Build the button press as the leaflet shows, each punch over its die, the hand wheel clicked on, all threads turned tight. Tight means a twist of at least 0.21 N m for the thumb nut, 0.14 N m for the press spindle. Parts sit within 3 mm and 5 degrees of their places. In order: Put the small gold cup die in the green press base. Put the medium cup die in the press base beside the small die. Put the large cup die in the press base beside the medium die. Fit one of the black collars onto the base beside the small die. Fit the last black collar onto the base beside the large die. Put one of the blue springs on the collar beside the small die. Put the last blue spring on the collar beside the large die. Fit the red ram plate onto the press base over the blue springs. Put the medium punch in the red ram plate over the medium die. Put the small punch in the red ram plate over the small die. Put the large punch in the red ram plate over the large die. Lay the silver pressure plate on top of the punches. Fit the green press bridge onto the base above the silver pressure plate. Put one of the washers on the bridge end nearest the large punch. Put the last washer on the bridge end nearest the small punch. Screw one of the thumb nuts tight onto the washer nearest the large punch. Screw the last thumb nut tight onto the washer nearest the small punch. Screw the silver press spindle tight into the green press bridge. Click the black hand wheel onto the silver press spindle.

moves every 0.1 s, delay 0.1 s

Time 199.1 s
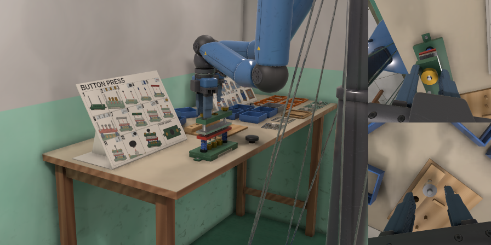C515 R530603733500600500598500520050e585535676 L517592618500600500444500583036e559547552

L501500500501443500500
L500500500500443500500
L500500500500442500500
L500499500500446500481
L500499500500466500500
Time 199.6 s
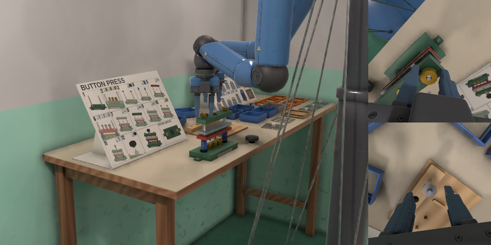C515 R530603733500600500598500520050e585535676 L517592618500600500401500487036e559547552

L500500500500487500500
hold
hold
hold
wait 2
L499499499500525500500
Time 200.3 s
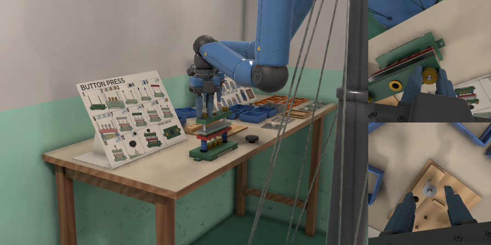C515 R530603733500600500598500520050e585535676 L517592619500600500406500466026e559547552

L499500499500550500500
L500500499500558500500
L500500499500558500500
L500500499500558500500
L500500499500558500500
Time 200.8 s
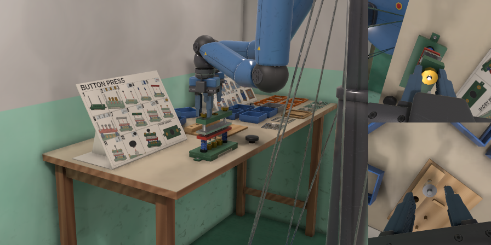C515 R530603733500600500598500520050e585535676 L517592619500600500411500546026e559547552

L500500499500558500500
L500500499500558500500
L500500499500558500500
L500500499500558500500
L500500499500558500500
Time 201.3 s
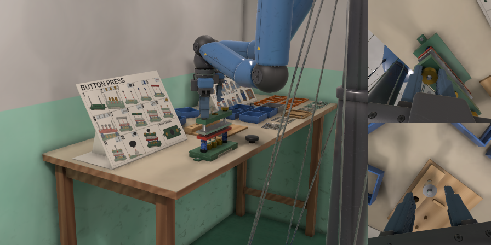C515 R530603733500600500598500520050e585535676 L517592619500600500492500600026e559547552

L500500499500558500500
L500500499500558500500
L500500499500558500500
L500500499500558500500
L500500499500558500500
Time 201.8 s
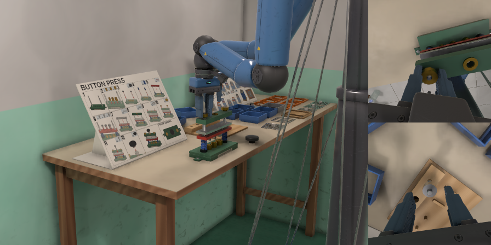C515 R530603733500600500598500520050e585535676 L517592619500600500591500541026e559547552

L500500498500558500500
L500500498500558500500
L499500498500558500500
L499500499500558501500
L499500499500558501500
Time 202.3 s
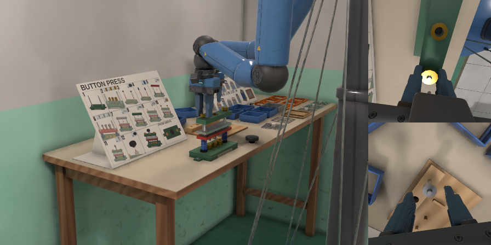C515 R530603733500600500598500520050e585535676 L517592619500600500577500436026e559547552

L499500499500558500500
L499500499500558500500
L499500499500558501500
L499500499500557501500
L499500499500554500510
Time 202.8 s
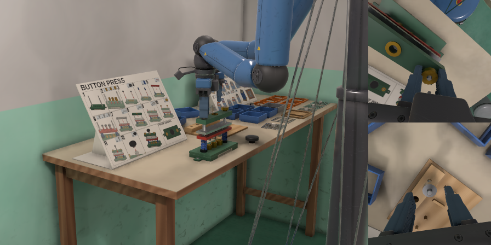C515 R530603733500600500598500520050e585535676 L517592619500600500476500403026e559547552

L499500499500534500500
L499500499500512500500
hold
hold
hold
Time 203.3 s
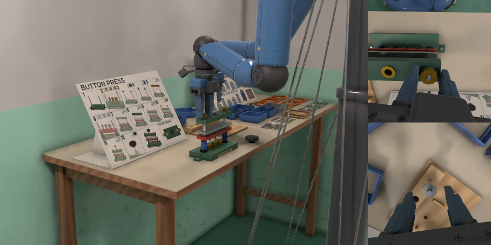C515 R530603733500600500598500520050e585535676 L517593618500600500430500429035e559547552

hold
L501499500
hold
hold
hold
L500500500500476500500
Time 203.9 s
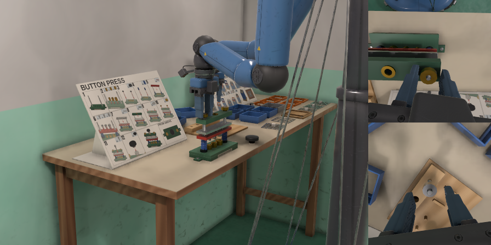C515 R530603733500600500598500520050e585535676 L517592618500600500430500428036e559547552

L500500500500451500500
L500500500500443500500
L500500500500442500500
L500500500500442500500
L500499500500442500500
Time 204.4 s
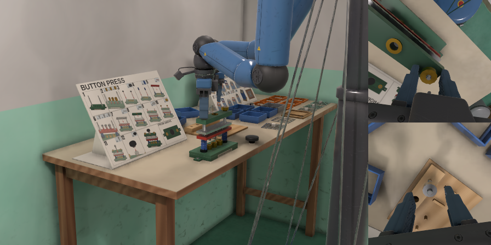C515 R530603733500600500598500520050e585535676 L517593618500600500504500400036e559547552

L500499500500442500500
L500500500500442500500
L500500500500442500500
L501500500500442500500
L501500500500442500500
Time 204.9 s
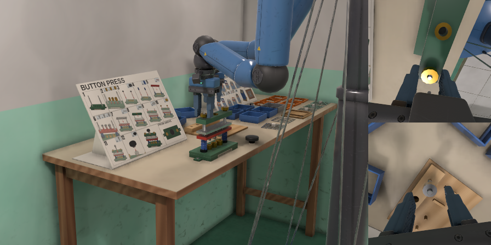C515 R530603733500600500598500520050e585535676 L517592618500600500592500460036e559547552

L500500499500442500500
L500499499500442499500
L500499500500442499500
L500500500500442500500
L500500500500442500500
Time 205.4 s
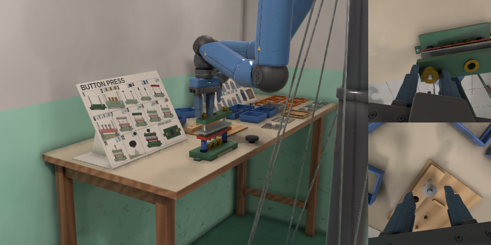C515 R530603733500600500598500520050e585535676 L517592618500600500576500566036e559547552

L500500500500442500500
L500500500500443500500
L500500500500443500500
L500499500500442500500
L500499500500442500500
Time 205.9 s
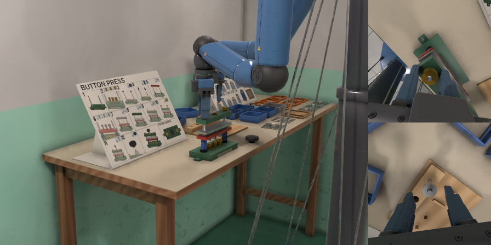C515 R530603733500600500598500520050e585535676 L517593618500600500475500597036e559547552

L500500500500442500500
L500500500500442500500
L500500500500442500500
L501499500500442500500
L501499500500446500480
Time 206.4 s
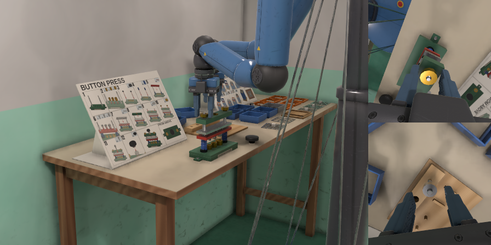C515 R530603733500600500598500520050e585535676 L517592618500600500402500519036e559547552

L500500500500466500500
L500500500500488501500
hold
L499500499500500500500
hold
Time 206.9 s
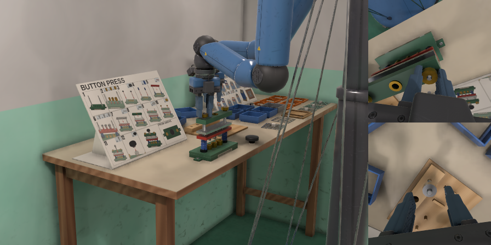C515 R530603733500600500598500520050e585535676 L517592619500600500406500467025e559547552

hold
hold
hold
L499500499500525500500
L499500499500550500500
L499500499500558500500
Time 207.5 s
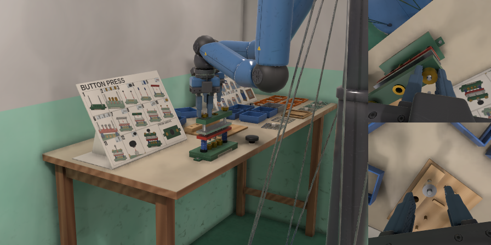C515 R530603733500600500598500520050e585535676 L517592619500600500402500481025e559547552

L500500499500558500500
L500500499500559500500
L500500499500559500500
L500500499500558500500
L500500499500558500500
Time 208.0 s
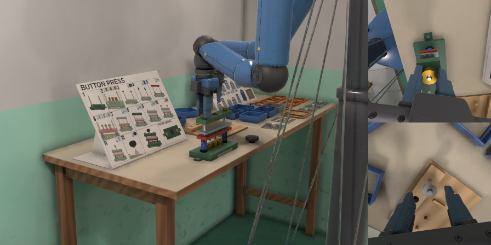C515 R530603733500600500598500520050e585535676 L517592619500600500449500586025e559547552

L500500499500558500500
L500500499500558500500
L500500499500558500500
L500500499500558500500
L500500499500558500500
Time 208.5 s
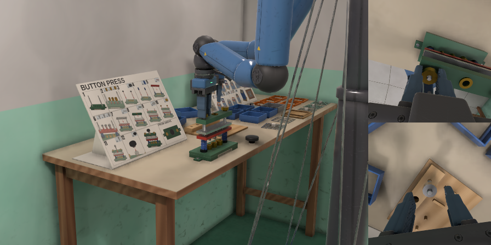C515 R530603733500600500598500520050e585535676 L517593619500600500555500583025e559547552

L500500499500558500500
L500500498500558500500
L500500498500558500500
L500500498500558500500
L499500498500558500500
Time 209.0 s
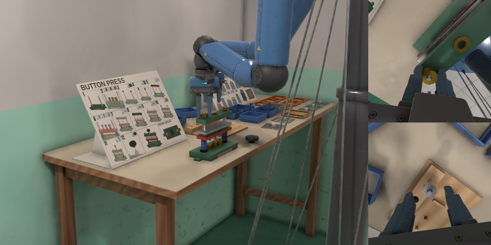C515 R530603733500600500598500520050e585535676 L517593619500600500599500486025e559547552

L499500498500558500500
L499500499500558500500
L499500499500558500500
L499500499500558500500
L499500499500558500500
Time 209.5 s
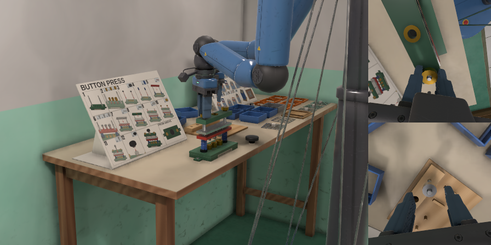C515 R530603733500600500598500520050e585535676 L517593619500600500531500405025e559547552

L499500499500558500500
L499500499500557500500
L499500499500553500511
L499500499500534500500
L499500499500513500500
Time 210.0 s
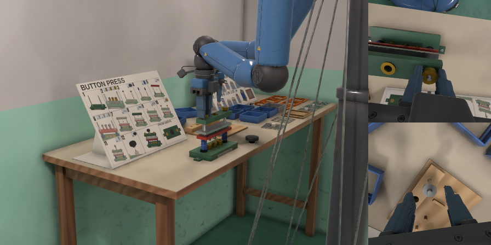C515 R530603733500600500598500520050e585535676 L517593619500600500434500425025e559547552

hold
hold
hold
hold
hold
hold
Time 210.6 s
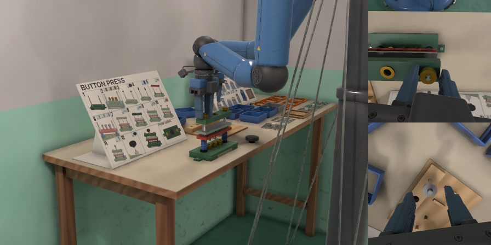C515 R530603733500600500598500520050e585535676 L517593618500600500430500429036e559547552

L500500500500476500500
L500500500500452500500
L500500500500446500500
L500499500500445500500
L500499500500444500500
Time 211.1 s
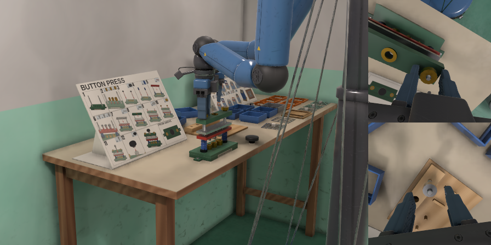C515 R530603733500600500598500520050e585535676 L517593618500600500479500402036e559547552

L500500500500445500500
L500500500500445500500
L501500499500445500500
L501500499500445500500
L500500500500444500500
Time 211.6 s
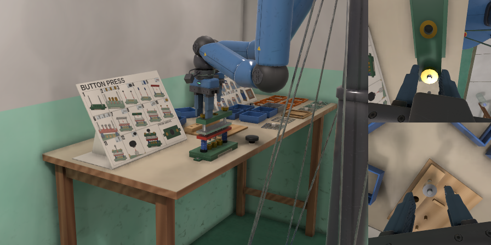C515 R530603733500600500598500520050e585535676 L517593618500600500576500435036e559547552

L500500500500445500500
L500499500500445500500
L500499500500445500500
L500500500500445500500
L500500500500444499500
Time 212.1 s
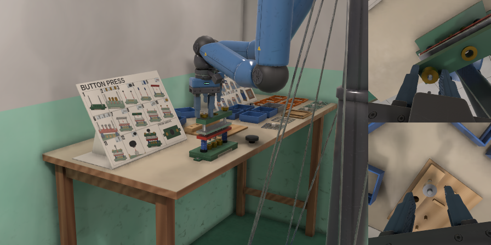C515 R530603733500600500598500520050e585535676 L517593618499600500594500535036e559547552

L500500500500444499500
L500500500500445500500
L500500500500445500500
L501499500500445500500
L500499500500445500500
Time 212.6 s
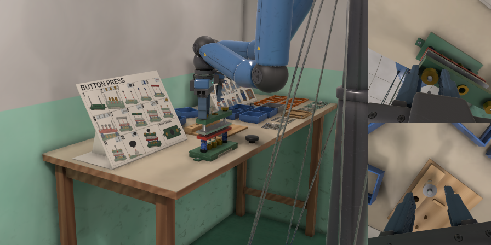C515 R530603733500600500598500520050e585535676 L517593618500600500514500599036e559547552

L500500500500445500500
L500500500500448500481
L500500500500467500500
hold
L500499500500498500500
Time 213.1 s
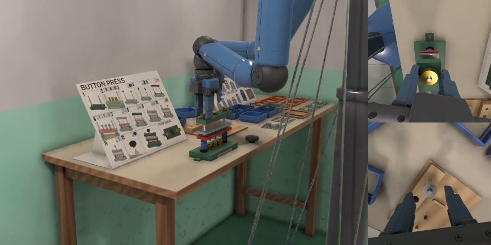C515 R530603733500600500598500520050e585535676 L517593618500600500430500571036e559547552

hold
hold
hold
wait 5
L501498499500524501500
L501498499501548501500
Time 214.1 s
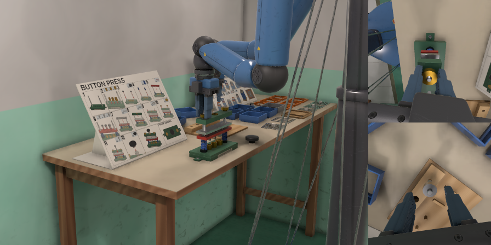C515 R530603733500600500598500520050e585535676 L517593618500600500432500574025e559547552

L501498499500555500500
L501498499500555500500
L501498499500555500500
L501498499500556500500
L501498498500556500500
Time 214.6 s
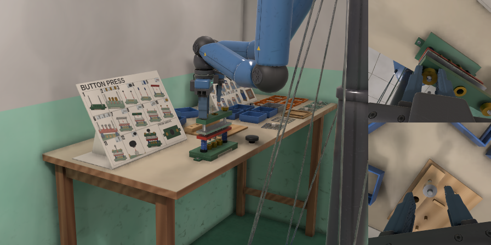C515 R530603733500600500598500520050e585535676 L517593619500600500530500595025e559547552

L501498498500555500500
L501498498500555500500
L501498498500555500500
L500498498500555500500
L500498497500553501500
